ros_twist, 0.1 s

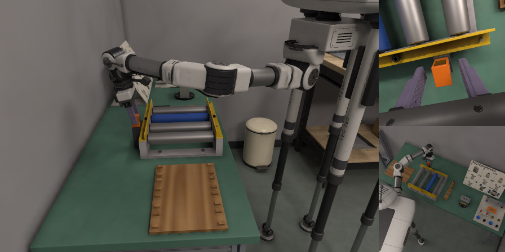R 823 -114 128, -19 4 -98, 20 98 0, 50. Base. Camera 846 779 553, -22 -86 -47, -97 25 -1

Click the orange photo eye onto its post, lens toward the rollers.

twist: {linear: {x: 0.000, y: -0.001, z: 0.012}, angular: {x: 0.00, y: 0.00, z: 0.00}}
gripper: {position: 0.050}
cmd_vel: {linear: {x: 0.000, y: 0.000}, angular: {z: 0.00}}
